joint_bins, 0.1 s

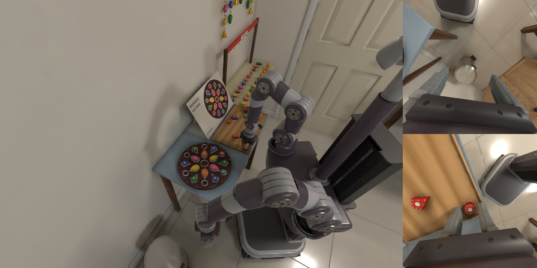R joints 45 -2 60 121 -1 1 -89, 195 -322 36, 0 0 -100, -71 71 0, 38. L joints 1 33 5 104 0 37 -1, 466 195 134, 0 0 -100, 0 100 0, 94. Torso joints 653. Base. Camera 455 405 1030, 2 -65 -76, -100 2 -5

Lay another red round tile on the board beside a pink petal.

127 128 129 127 128 128 128 102 128 128 127 128 128 129 128 255 126 128 128 128
